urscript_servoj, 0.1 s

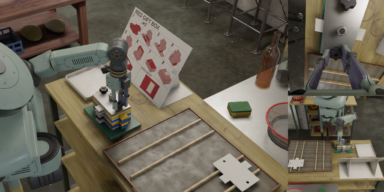R joints -97 111 64 109 60 106 -141, 545 235 130, 0 0 -100, 87 50 0, 31. Torso joints 558. Base. Camera 275 -860 1126, 24 72 -65, 95 -30 3
servoj([-1.6989, 1.9448, 1.1103, 1.9073, 1.0437, 1.8446, -2.4669])
rq_move(190)
set_torso([0.558])
set_base([0.000, 0.000, 0.0000])

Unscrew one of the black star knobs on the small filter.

servoj([-1.7020, 1.9473, 1.1061, 1.9066, 1.0396, 1.8461, -2.7714])
rq_move(158)
set_torso([0.557])
set_base([0.000, 0.000, 0.0001])
